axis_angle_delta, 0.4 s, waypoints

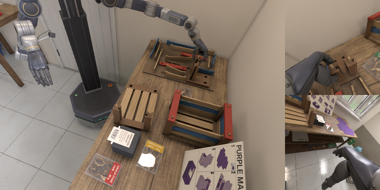R 357 -234 194, 0 0 -100, 100 0 0, 96, tips 15 -12 123, 21 106 124, 4 106 125, -13 107 122, -28 104 102. L 510 661 150, 19 -18 -97, -68 -73 0, 28, tips 15 -24 124, 23 -67 125, 6 -67 125, -10 -40 63, -21 -40 57. Base. Camera 1102 -83 826, -54 31 -78, 43 90 6

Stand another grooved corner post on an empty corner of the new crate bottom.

right position: 0.0 0.0 0.0; rotation: 0.76 -0.65 0.01 0.1
left position: 0.0 0.0 6.8; rotation: 0.96 -0.25 -0.11 0.1; gripper: 1.4; thumb: 0.3 -2.8 -0.9; index: -0.2 1.3 -0.3; middle: 0.0 1.4 -0.5; ring: 0.0 0.0 -0.5; little: 0.0 0.0 -0.4
base: 0.0 0.0 0.0
